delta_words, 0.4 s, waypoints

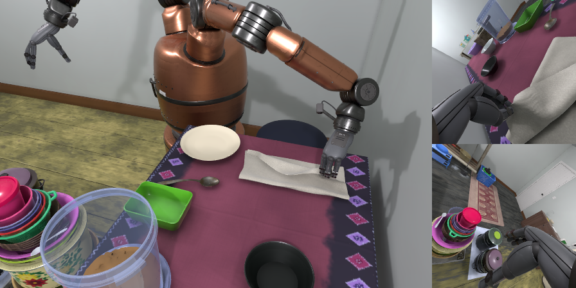R -512 344 889, 0 100 0, -90 0 -44, 81, tips 13 -10 103, 18 89 104, 3 90 105, -11 90 102. L 281 546 603, 0 100 1, 55 -1 84, 0, tips 14 -36 103, 17 -49 105, 3 -47 104, -10 -44 102. Camera 617, -1 60 80, 100 2 0

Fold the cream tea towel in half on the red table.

R right 0 L right 49 down 21 away 43 ccw 14t501487494i500510496m500504498r500501500
